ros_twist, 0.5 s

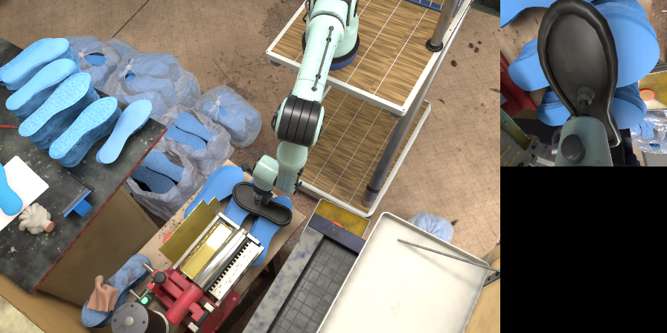R 712 -77 86, 26 -14 -95, -96 9 -28, 0. Camera 1135 333 1475, -34 -32 -88, -54 83 -10

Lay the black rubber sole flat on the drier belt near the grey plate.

twist: {linear: {x: -0.001, y: 0.001, z: 0.028}, angular: {x: 0.00, y: 0.00, z: 0.03}}
gripper: {position: 0.000}
